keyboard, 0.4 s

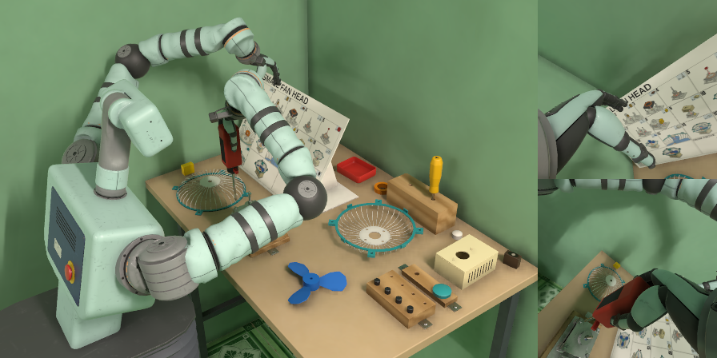R -132 738 1331, -1 100 -3, -39 2 92, 36, tips 11 14 104, 19 62 105, 5 63 105. L -40 694 1552, 0 100 0, -61 0 -79, 81, tips 13 10 103, 18 -89 104, 3 -90 105. Base. Camera 1006, -3 54 84, 100 5 0

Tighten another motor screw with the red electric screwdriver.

R> a2 f14 s1 i1 x15
